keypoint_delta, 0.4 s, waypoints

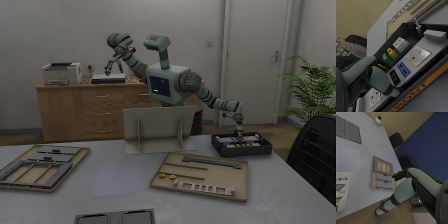R -310 293 1633, 0 100 0, -70 0 -72, 81, tips 13 -10 103, 18 89 104, 3 90 105. L 428 699 1595, -3 100 0, -15 -1 99, 40, tips 12 -4 104, 13 -75 106, 5 -38 53. Base. Camera 742, 0 31 95, 100 0 0

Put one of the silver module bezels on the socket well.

R500500500 L500436500499499505501499496t500503500i500498500m500501509 B500500500
